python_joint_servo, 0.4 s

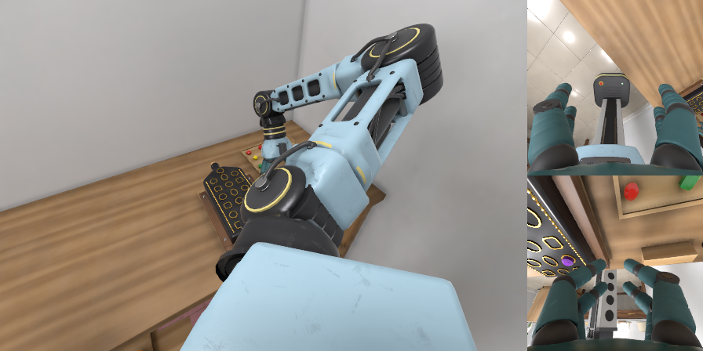R joints 54 131 -88 107 -59 85 -65, 113 -519 100, -25 42 -87, -84 -54 -1, 22, tips 18 -19 131, 19 19 131, -19 19 131, -19 -19 131. L joints 127 3 -99 68 -54 98 -26, 445 -37 348, 0 0 -100, 0 -100 0, 112, tips 19 66 131, 19 -66 131, -19 -66 131, -19 66 131. Torso joints 601. Base. Head -77 44. Camera 70 -82 564, 15 -70 -70, -98 -22 0
right.servo_j([0.939, 2.279, -1.530, 1.873, -1.029, 1.481, -1.133])
right.gripper.move(0.022)
right.move_thumb(0.018, -0.019, 0.131)
right.move_index(0.019, 0.019, 0.131)
right.move_middle(-0.019, 0.019, 0.131)
right.move_ring(-0.019, -0.019, 0.131)
left.servo_j([2.212, 0.056, -1.730, 1.182, -0.935, 1.709, -0.452])
left.gripper.move(0.112)
left.move_thumb(0.019, 0.066, 0.131)
left.move_index(0.019, -0.066, 0.131)
left.move_middle(-0.019, -0.066, 0.131)
left.move_ring(-0.019, 0.066, 0.131)
torso.move(0.601)
base.move(0.000, 0.000, 0.000)
head.move(-1.351, 0.775)

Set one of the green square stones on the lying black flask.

right.servo_j([0.944, 1.947, -1.747, 1.147, -0.849, 1.646, -1.396])
right.gripper.move(0.023)
right.move_thumb(0.018, -0.020, 0.131)
right.move_index(0.019, 0.020, 0.131)
left.servo_j([2.211, 0.057, -1.731, 1.183, -0.935, 1.710, -0.452])
head.move(-1.349, 0.776)
